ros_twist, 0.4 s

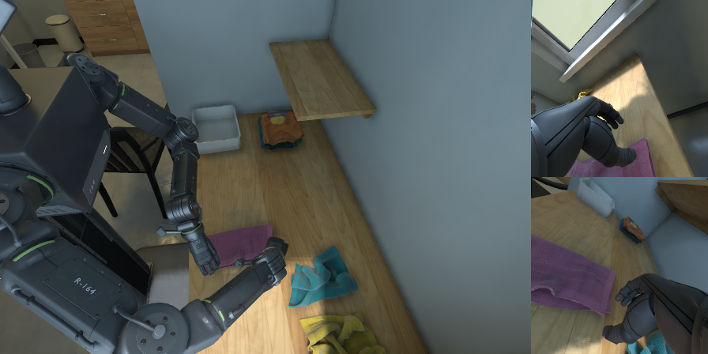R 532 -153 72, 0 0 -100, 37 93 0, 41, tips 12 13 105, 18 66 105, 3 66 105, -10 66 102, -24 67 92. L 323 -153 71, 0 0 -100, -41 91 0, 41, tips 13 -13 105, 18 -66 105, 4 -66 105, -11 -66 102, -23 -68 92. Base. Camera 461 -461 864, 9 62 -78, 99 -13 2

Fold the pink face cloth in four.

right_twist: {linear: {x: 0.007, y: 0.000, z: -0.005}, angular: {x: 0.00, y: 0.01, z: 0.00}}
right_gripper: {position: 0.040}
right_thumb: {thumb_x: 0.000, thumb_y: 0.000, thumb_z: 0.000}
right_index: {index_x: 0.000, index_y: 0.000, index_z: 0.000}
right_middle: {middle_x: 0.000, middle_y: 0.000, middle_z: 0.000}
right_ring: {ring_x: 0.000, ring_y: 0.000, ring_z: 0.000}
right_little: {little_x: 0.000, little_y: 0.000, little_z: 0.000}
left_twist: {linear: {x: 0.008, y: 0.000, z: -0.003}, angular: {x: 0.00, y: 0.01, z: 0.00}}
left_gripper: {position: 0.041}
left_thumb: {thumb_x: 0.000, thumb_y: 0.000, thumb_z: 0.000}
left_index: {index_x: 0.000, index_y: 0.000, index_z: 0.000}
left_middle: {middle_x: 0.000, middle_y: 0.000, middle_z: 0.000}
left_ring: {ring_x: 0.000, ring_y: 0.000, ring_z: 0.000}
left_little: {little_x: 0.000, little_y: 0.000, little_z: 0.000}
cmd_vel: {linear: {x: 0.106, y: 0.000}, angular: {z: 0.000}}
